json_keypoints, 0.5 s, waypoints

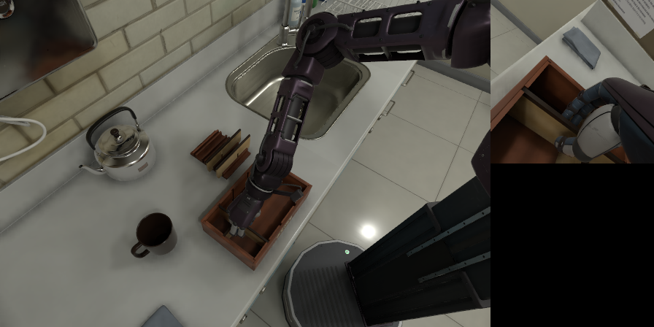R 454 -117 56, 3 0 -100, 75 66 2, 20, tips 13 23 104, 20 55 105, 5 56 105, -9 33 54, -18 33 47. Base. Camera 501 129 727, -9 -54 -84, -99 13 2
{"arm": {"points": [451.1, -116.8, 175.6, 439.1, -129.9, 55.2, 469.2, -103.6, 56.0], "thumb": [12.8, 22.9, 104.2], "index": [19.9, 55.2, 105.3], "middle": [5.4, 55.6, 105.4], "ring": [-8.6, 33.5, 54.3], "little": [-18.4, 33.2, 46.9]}, "base": [0.0, 0.0, 0.000]}

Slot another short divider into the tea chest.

{"arm": {"points": [453.7, -135.3, 222.5, 439.3, -147.1, 102.3, 472.2, -125.5, 102.7], "thumb": [12.7, 23.9, 104.3], "index": [20.4, 55.3, 105.7], "middle": [5.3, 56.3, 104.8], "ring": [-8.7, 33.4, 54.9], "little": [-17.6, 33.3, 48.9]}, "base": [0.0, 0.1, 0.000]}
